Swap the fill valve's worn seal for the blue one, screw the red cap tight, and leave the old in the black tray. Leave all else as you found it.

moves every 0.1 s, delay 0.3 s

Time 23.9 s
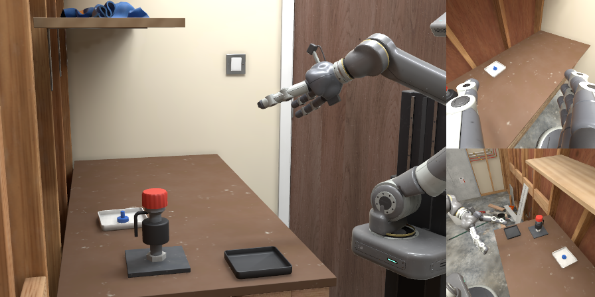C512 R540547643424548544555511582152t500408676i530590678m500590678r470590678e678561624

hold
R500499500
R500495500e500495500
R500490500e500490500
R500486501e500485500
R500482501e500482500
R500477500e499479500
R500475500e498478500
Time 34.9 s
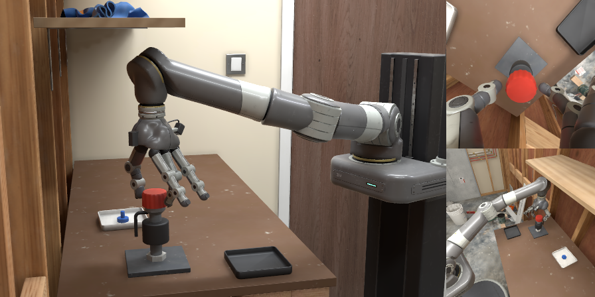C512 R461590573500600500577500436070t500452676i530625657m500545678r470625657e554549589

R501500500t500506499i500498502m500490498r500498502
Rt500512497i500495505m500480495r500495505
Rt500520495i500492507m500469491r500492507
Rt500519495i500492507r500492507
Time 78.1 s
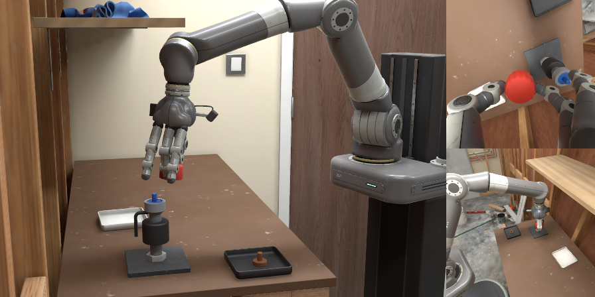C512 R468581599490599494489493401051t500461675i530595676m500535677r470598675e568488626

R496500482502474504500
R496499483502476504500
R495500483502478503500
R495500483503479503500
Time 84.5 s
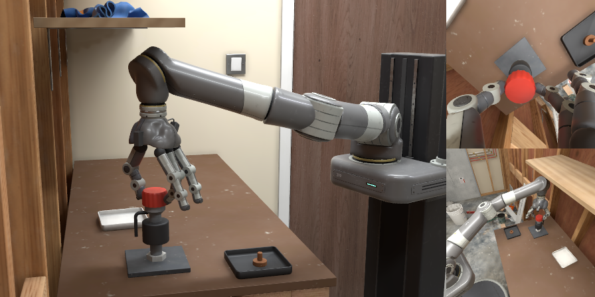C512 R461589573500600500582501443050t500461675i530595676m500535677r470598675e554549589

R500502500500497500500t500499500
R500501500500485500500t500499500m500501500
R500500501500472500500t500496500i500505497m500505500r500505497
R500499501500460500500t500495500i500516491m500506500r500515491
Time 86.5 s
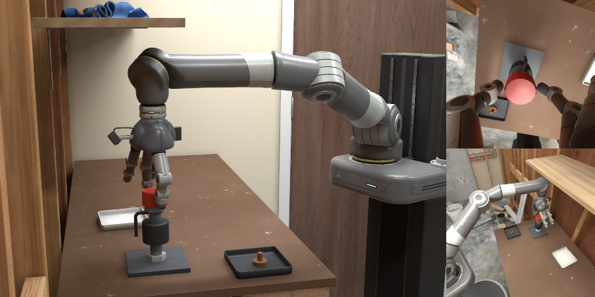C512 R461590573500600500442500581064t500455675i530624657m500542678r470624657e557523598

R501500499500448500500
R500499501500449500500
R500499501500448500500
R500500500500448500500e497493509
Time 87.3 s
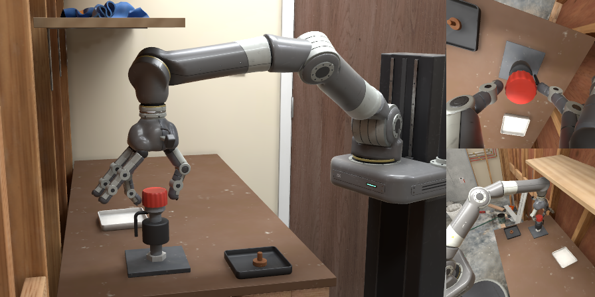C512 R461590573500600500420500439064t500455675i530625657m500542678r470624657e554514606

R500500500500449500500e497495508
R499500500500449501500
R500500500500448500500
R500500500500448500500
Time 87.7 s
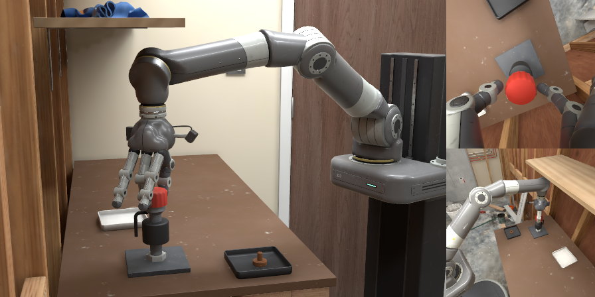C512 R461590573500600500488500401064t500455675i530625657m500542678r470624657e552511611

R500500501500451500500
R500500500500460500500
R500500500500471500500
R500500500500485500500
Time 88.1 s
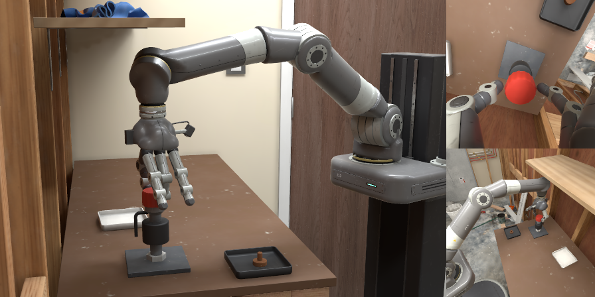C512 R461590573500600500569500428064t500455675i530625657m500542678r470624657e550509616

hold
R500499500500500500500
hold
hold
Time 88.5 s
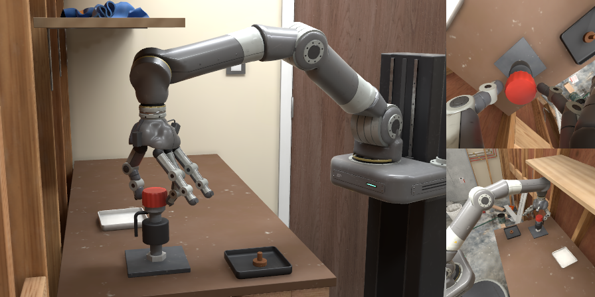C512 R461590573500600500587500450064t500455675i530625657m500542678r470624657e549508618

Rt500504500m500496500
Rt500512500m500489500
Rt500505500i500498502m500492499r500499501
Rt500502500i500500501m500498500r500501500
Rt500505499i500498502m500491498r500499501
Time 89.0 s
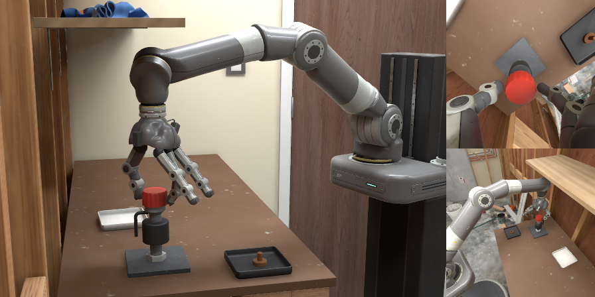C512 R461590573500600500586500450061t500456676i530625657m500541678r470624657e549508618

Rt500514497i500495504m500479495r500495504
Rt500521495i500492507m500468490r500492507
Ri500491507r500491507
R500500500500502500500t500521495i500493505m500468490r500493505e502502496
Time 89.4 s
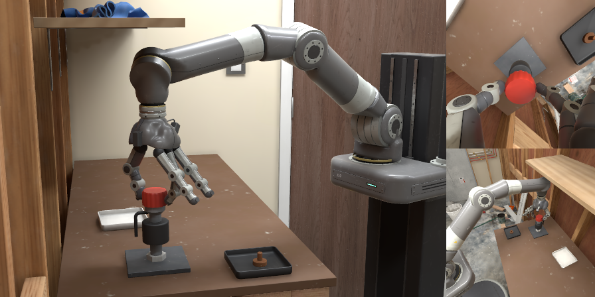C512 R461590573500600500586500450054t500460676i530623658m500537678r470623658e549508618

R500500500500514500500i500494504r500494504
R500500500500528500500i500494504r500493504
R500500500500540500500i500493504r500493504
R500500500500549500500i500493504r500492504
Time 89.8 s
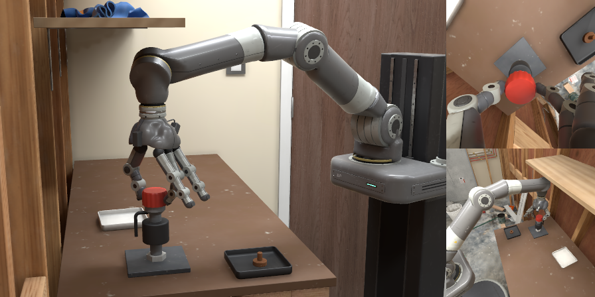C512 R461590573500600500584500446051t500461676i530612668m500536678r470612667e549509616

R500500500500553500500i500495503r500492504
R500500501500554500500i500494503r500493504e506505488
R500500501500554500500r500493504
R500500500500553500500
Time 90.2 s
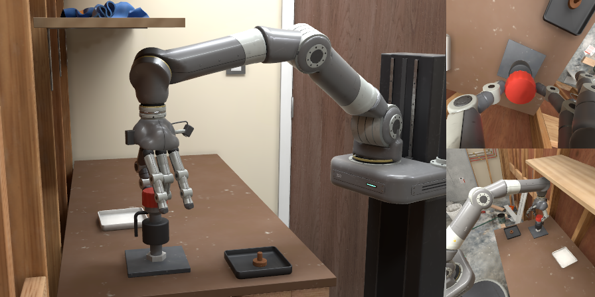C512 R461590573500600500524500403051t500461676i530604672m500536678r470602673e551510613

R500500501500553500500i500496502r500497501
R500500501500554500500e505508488
R501500500500554500500
R501500500500553500500
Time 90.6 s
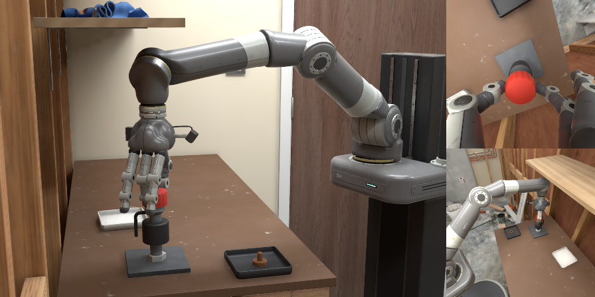C512 R461590573500600500445500416051t500462676i530599675m500536678r470596676e553513608

R501500501500553500500
R500500501500554500500e504512487
R500500501500554500500
R501500500500553500500
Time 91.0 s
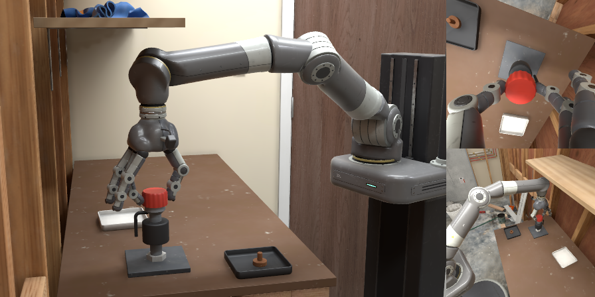C512 R461590573500600500404500473051t500462676i530597676m500536678r470595676e555516603

R501501500500553500500
R501500500500554500500
R501500500500554500500e501516489
R501500501499553500500
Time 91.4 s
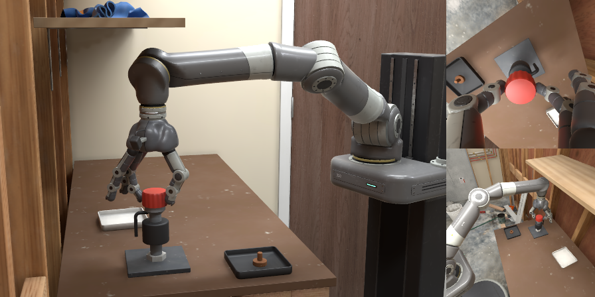C512 R461590573500600500415500553051t500462676i530597676m500536678r470595676e557522598

R501500500499553500500
R501501500500554499500
R501501500500554499500e498519492
R501500500500553500500
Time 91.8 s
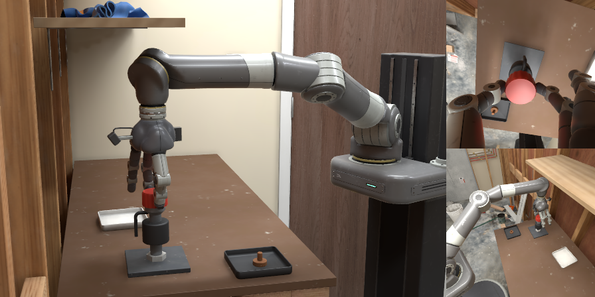C512 R461590573499600500481500598051t500462676i530597676m500536678r470595676e558528594

R501500500500553500500
R500501500500553500500
R500501500500553500500e497519495
R501501500500554500500
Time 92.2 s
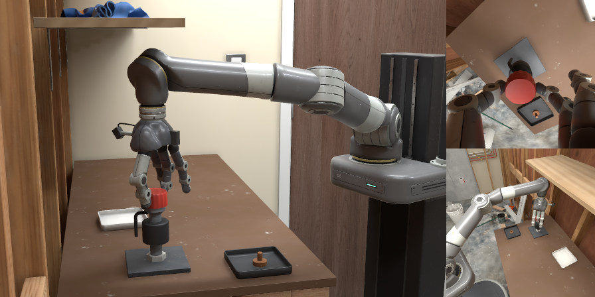C512 R461590573500600500560500580051t500461676i530597676m500536678r470595676e557536591

R500501500500554500500
R500501500499551500500
R500500500499541500500e495515499
R500501500500529500500
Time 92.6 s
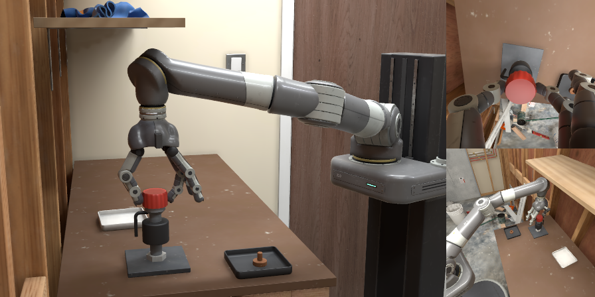C512 R461590573500600501599500510051t500461676i530597676m500536678r470595676e556543589

R500501500500516500500
hold
hold
R500500501500504500500
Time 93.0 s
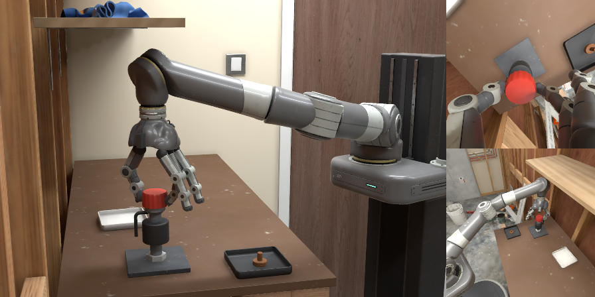C512 R461591573500600500590500456051t500461676i530597676m500536678r470595676e555548589

R500500500500507500500
R500500500500506500500
hold
R501500501
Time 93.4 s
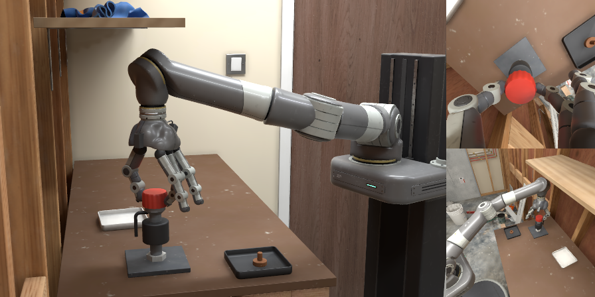C512 R461591573500600500588500453051t500461676i530597676m500535678r470595676e555548589

hold
Ri500499500m500470490r500499500
Rt500515496m500477494
Rt500505499m500492499r500501500
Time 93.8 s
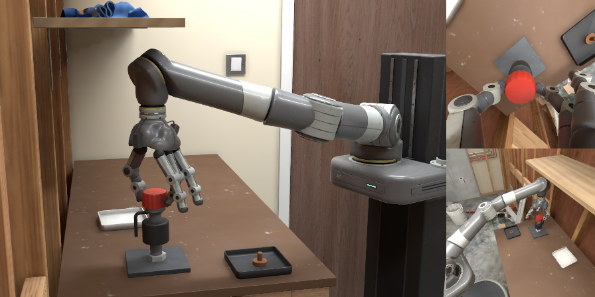C512 R461591573500600500587500451051t500461676i530597676m500535678r470595676e555549589

Rt500499500i500501500m500501500r500501500
Rt500498500m500502500
Rt500497500m500503500
hold
R500499500t500496500i500502499m500504500r500502499
R500490500498497503500t500489500i500515492m500512500r500515492
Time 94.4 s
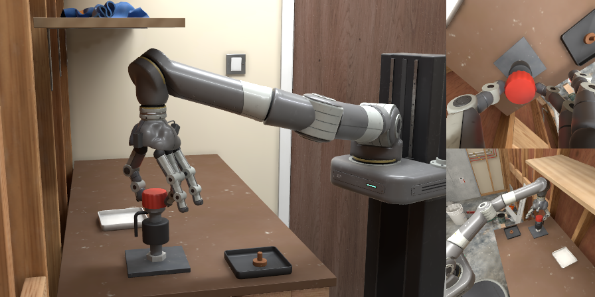C512 R461590573500600500587500450055t500459676i530597676m500538678r470596676e555549589

R501479501496494507500i500517490r500519489
R508474504494491511500i500515491r500522486
R513475508494489513500i500507495r500515489
R520480512495488513500i500514489r500510492e541496479
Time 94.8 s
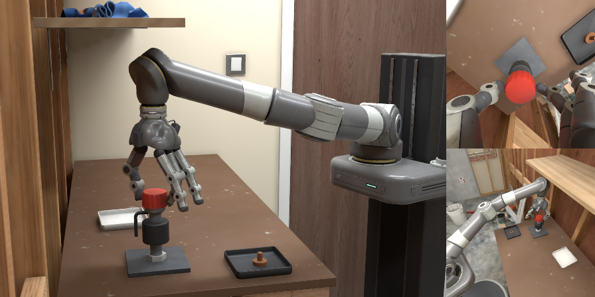C512 R461588573497600498588502452069t500453676i530605672m500545678r470603672e558547587

R525485516496487512500i500512490e545500480
R528489518497487512500r500505496
R529490518498488513500
R528490517499489513500i500504496r500503497
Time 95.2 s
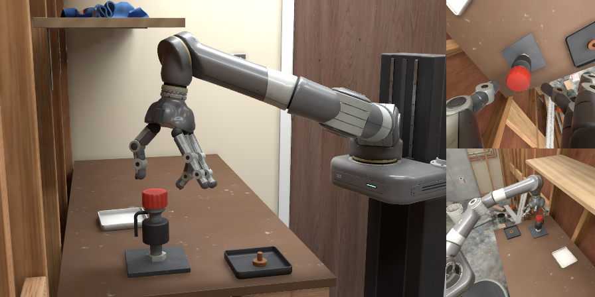C512 R467578577480597486593515467079t500448676i530618663m500550678r470620661e576545578

R526490516499489512500
R521492513499491509500
R515494510500494507500i500504496
R508497505500497504500
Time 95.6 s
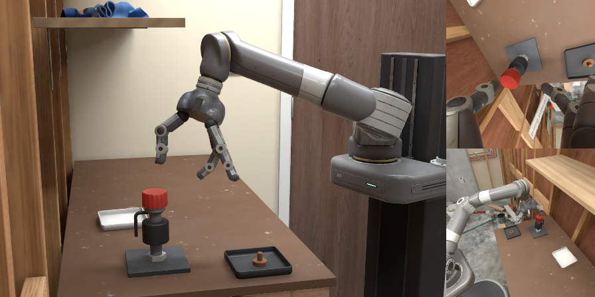C512 R479573585464590477593533484079t500447676i530622659m500550678r470624657e595544573

hold
hold
hold
hold
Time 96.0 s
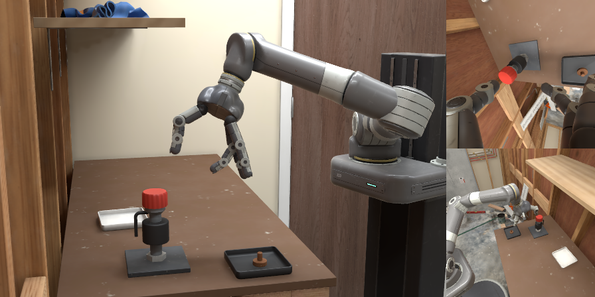C512 R485571588457586473590542491079t500447676i530622660m500550678r470625657e601543573

hold
R500500501
hold
hold
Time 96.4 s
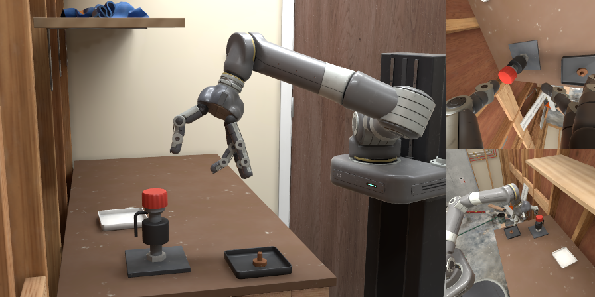C512 R485571588458586473590542491079t500447676i530622660m500550678r470625657e601543573

hold
hold
hold
hold
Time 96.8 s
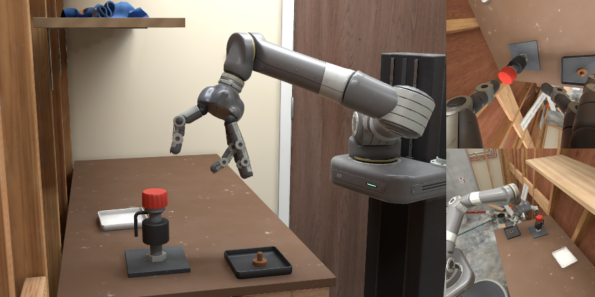C512 R485571588458586473590542491079t500447676i530622660m500550678r470625657e601543573

hold
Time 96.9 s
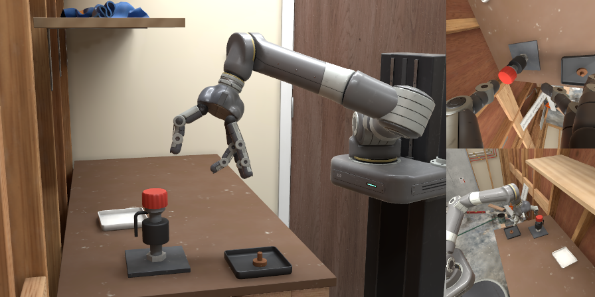C512 R485571588458586473591541491079t500447676i530622660m500550678r470625657e601543573

hold
R500500500
done
